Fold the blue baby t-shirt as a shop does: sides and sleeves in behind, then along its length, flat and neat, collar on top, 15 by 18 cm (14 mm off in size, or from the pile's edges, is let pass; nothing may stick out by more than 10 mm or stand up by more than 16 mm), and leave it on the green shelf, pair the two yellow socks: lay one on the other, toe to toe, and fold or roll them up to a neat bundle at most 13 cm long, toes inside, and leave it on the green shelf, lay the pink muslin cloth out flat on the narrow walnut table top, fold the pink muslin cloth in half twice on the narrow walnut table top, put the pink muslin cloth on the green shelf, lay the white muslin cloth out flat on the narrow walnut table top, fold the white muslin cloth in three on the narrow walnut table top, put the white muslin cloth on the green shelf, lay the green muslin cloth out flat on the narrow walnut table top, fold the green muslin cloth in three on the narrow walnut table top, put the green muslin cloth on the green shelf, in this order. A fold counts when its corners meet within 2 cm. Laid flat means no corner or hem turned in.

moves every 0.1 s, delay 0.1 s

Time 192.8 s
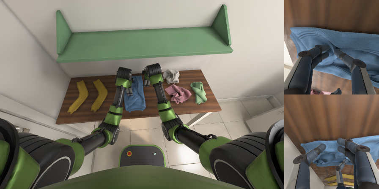C559 R506667381482598504505505400029t500477645i512522647m488522647e542646285 L477675362507597477489524597008t500513646i512489647m488489647e455649280

Lt500495500i500505500m500505500
L500500497t500495500i500506500m500506500
Lt500495500i500506500m500506500
Lt500495500i500506500m500506500
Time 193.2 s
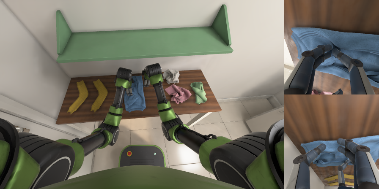C559 R506667381482598504505505400029t500477645i512522647m488522647e542646285 L477675361507597477489524596000t500508646i512494647m488494647e455649279

Lt500495500i500506500m500506500
Lt500495500
Lt500494498i500505498m500505498
Lt500485493i500512494m500513494
Lt500477486i500519489m500519489
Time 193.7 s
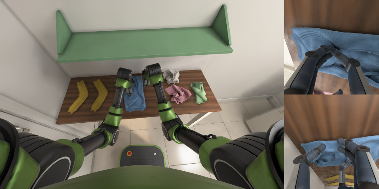C559 R506667381482598504505505400029t500477645i512522647m488522647e542646285 L477675361507597477489524596000t500505646i512498647m488498648e455649279

Lt500476485i500520489m500520489
hold
Lt500479487
L501499499
L501498499
L501496499501500500500
L502494499502500500500
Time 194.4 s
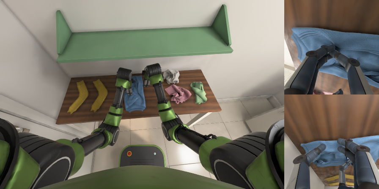C559 R506667381482598504505505400029t500477645i512522647m488522647e542646285 L477675361507597477489524597000t500502644i512500646m488500647e455649279

L503493499503500500500
L505492499505500501500
L506492500505500501500
L508494500
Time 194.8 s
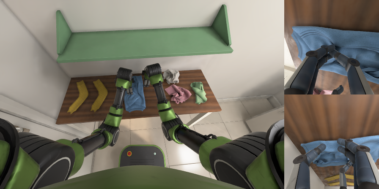C559 R506667381482598504505505400029t500477645i512522647m488522647e542646285 L478673361507598481489519597000t500502644i512500646m488500647e455649278

L510496500503500500500
L510498501
L510500501
L510500501
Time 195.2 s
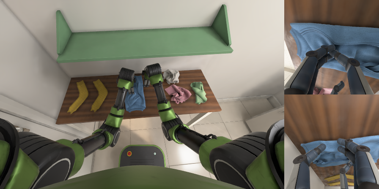C559 R506667381482598504505505400029t500477645i512522647m488522647e542646285 L481672362506598483489517598000t500502644i512500646m488500647e456649278

L509501500
L507500500
hold
L503500499
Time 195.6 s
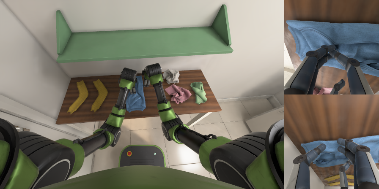C559 R506667381482598504505505400029t500477645i512522647m488522647e542646285 L484672362506598484489517598000t500502644i512500646m488500647e457649279

hold
hold
hold
L500501499
L501503499502500500500
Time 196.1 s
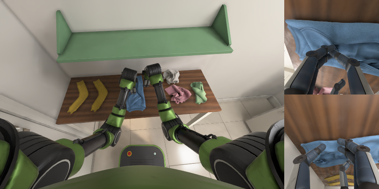C559 R506667381482598504505505400029t500477645i512522647m488522647e542646285 L484673362507598484489517598000t500502644i512500646m488500647e457649278

L501504499
L501504499503500500500
L501503499
hold
